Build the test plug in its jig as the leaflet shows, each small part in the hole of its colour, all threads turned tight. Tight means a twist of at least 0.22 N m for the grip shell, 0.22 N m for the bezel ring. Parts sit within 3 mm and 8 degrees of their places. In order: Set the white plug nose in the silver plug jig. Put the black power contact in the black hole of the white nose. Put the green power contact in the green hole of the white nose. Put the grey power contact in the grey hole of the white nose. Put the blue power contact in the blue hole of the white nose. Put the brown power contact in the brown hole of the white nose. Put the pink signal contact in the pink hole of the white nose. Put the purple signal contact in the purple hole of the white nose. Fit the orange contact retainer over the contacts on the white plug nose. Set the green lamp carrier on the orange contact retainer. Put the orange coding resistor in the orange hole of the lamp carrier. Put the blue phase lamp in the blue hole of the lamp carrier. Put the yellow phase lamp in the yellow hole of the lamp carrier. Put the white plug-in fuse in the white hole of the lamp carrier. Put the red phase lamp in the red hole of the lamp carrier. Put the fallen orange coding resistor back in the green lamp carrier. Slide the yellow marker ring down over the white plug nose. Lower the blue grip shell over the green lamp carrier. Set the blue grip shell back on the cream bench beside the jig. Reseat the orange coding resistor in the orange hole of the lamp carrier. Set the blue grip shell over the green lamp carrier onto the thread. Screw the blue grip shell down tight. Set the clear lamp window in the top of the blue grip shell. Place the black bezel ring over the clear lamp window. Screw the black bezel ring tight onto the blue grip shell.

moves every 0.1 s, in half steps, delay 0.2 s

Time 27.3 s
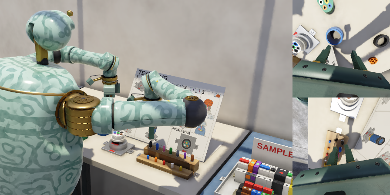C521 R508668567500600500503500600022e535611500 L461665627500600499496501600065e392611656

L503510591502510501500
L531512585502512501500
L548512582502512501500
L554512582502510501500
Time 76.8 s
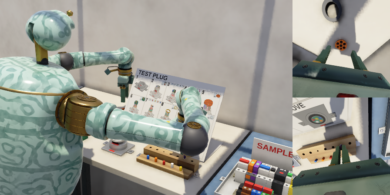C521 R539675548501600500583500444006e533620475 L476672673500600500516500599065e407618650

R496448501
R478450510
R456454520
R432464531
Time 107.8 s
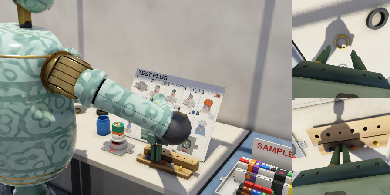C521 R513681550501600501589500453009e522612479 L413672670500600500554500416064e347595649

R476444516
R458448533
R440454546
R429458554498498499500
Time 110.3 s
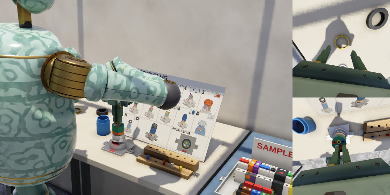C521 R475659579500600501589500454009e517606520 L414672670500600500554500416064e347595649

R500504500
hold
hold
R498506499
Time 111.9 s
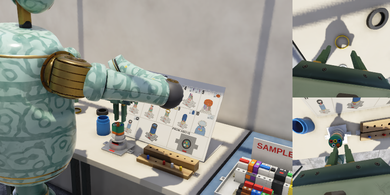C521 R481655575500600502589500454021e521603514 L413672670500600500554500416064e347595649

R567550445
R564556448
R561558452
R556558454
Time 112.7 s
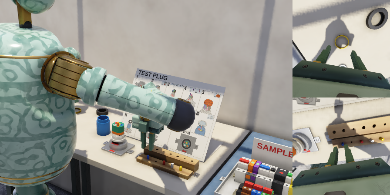C521 R505677555501600500589500454021e524609487 L414672669500600500554500416064e347595649

R500528500
R498524499
R498512501
hold
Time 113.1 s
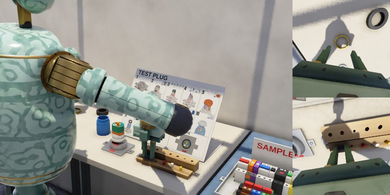C521 R505684555501600500589499454021e523612487 L414672670500600500554500416064e347595649

hold
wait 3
R502498501500502500487
hold
hold
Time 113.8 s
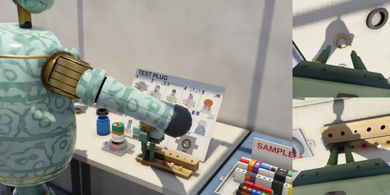C521 R505685555501600500589499454012e523612487 L414672670500600500554500416064e347595649

hold
R500498500
R500486500500498500497
R500470500
R501460498
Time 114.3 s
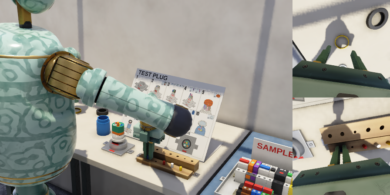C521 R506683555501600500589499454009e523612487 L414672670500600500554500416064e347595649

R496452501
R486444512
R473438525
R455436543
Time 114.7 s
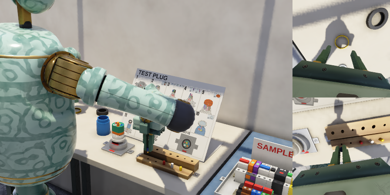C521 R504673557501600501589499454009e525607488 L414672669500600500554500416064e347595649

R443438558
R437442562
R437444562
R437450562
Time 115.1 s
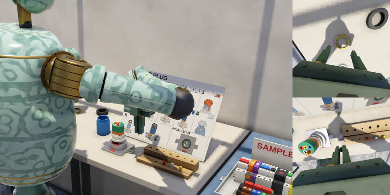C521 R493659568501600501589499454009e524602503 L413672670500600500554500416064e347595649

R440464559
R455490545502500501500
R473518525
R488536511
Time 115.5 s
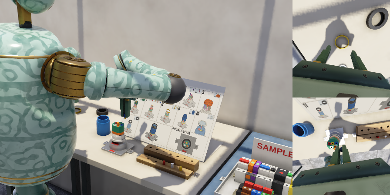C521 R480652581501600501589500454009e519599520 L413672670500600500554500416064e347595649

R498538501e490532497
R500522500
hold
hold
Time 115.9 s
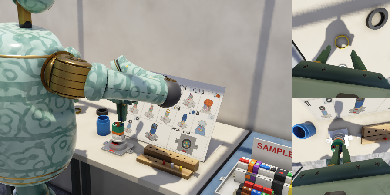C521 R479659582501600501589500454009e517605521 L414672670500600500554500416064e347595648

R499500498
hold
hold
hold
R500502500
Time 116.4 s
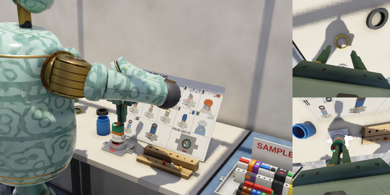C521 R479659582501600501589500454009e517605520 L413672670500600500554500416064e347595649

R501506498
R501508498
R500508500
hold
hold
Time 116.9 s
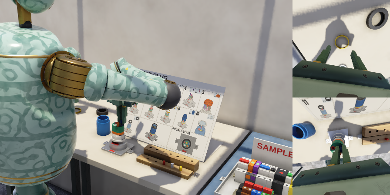C521 R479661582501600501589500454009e517606520 L414672670500600500554500416064e347595649

hold
R501504498
R501510498
R498508499
R498502499498500499508
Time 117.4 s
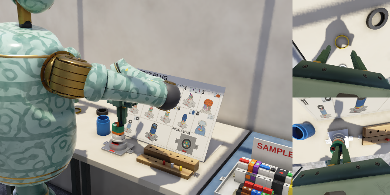C521 R479662582501600501589500454009e517606520 L413672670500600500554500416064e347595649

hold
hold
hold
hold
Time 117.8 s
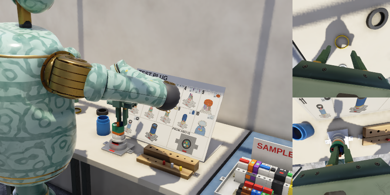C521 R479662582501600500589499454017e517606520 L413672670500600500554500416064e347595649

hold
R500478500
R503458497500498500504
R520460481500488500500
R540476464500478500500
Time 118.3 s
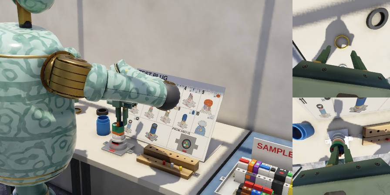C521 R479659582501600500589499454017e518604521 L414672670500600500554500416064e347595649

R554496454500470500500
R559514451500466500500
R559522451500466500500
R559524449500466500500
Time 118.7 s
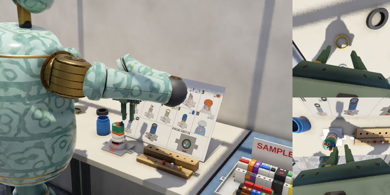C521 R489656574501600501596499471021e524599509 L414672670500600500554500416064e347595648

R559524449500466500500
R560524447498466499500
R561524450498466499500
R561524450500466500500
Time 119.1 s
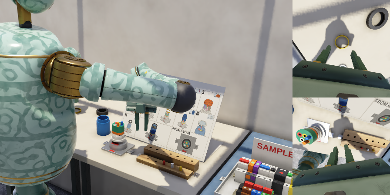C521 R502661563501600501600499498021e527598494 L414672670500600500554500416064e347595649

R559524451500466500500
R559524451500466500500
R561524452500466500500
R559524449500466500500
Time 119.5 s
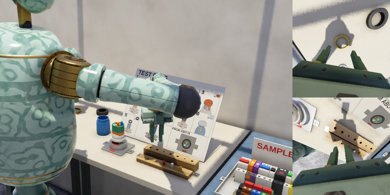C521 R516667552501600500597499524021e527596481 L414672670500600500554500416064e347595649

R559524451500466500500
R556524454500468500500
R542532465501476498500
R523540480501486498500
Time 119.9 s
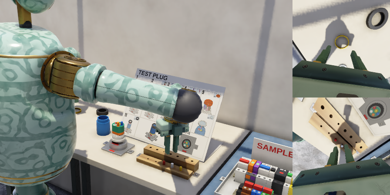C521 R529673541500600500587500549021e526595471 L414672670500600500554500416064e347595649

R509546492
R502546499
R500528500
hold
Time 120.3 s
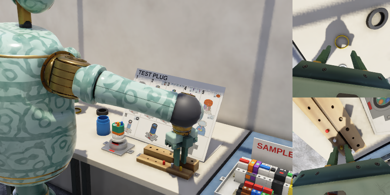C521 R534682537501600500582499557021e526599471 L413672670500600500554500416064e347595649

R500500500
hold
hold
hold
R499498498
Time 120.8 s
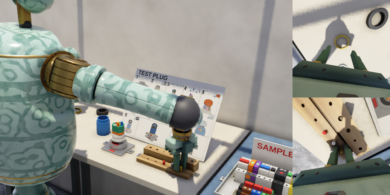C521 R534685537501600500583499556021e526599472 L414672670500600500554500416064e347595649

R499498496498500499487
hold
hold
hold
R500498500
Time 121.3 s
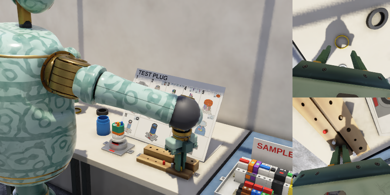C521 R534684537501600499583499556009e526599472 L414672670500600500554500416064e347595649

R501486498502500501497
R501472498
R498462499500500500500
R495456503
R483450514
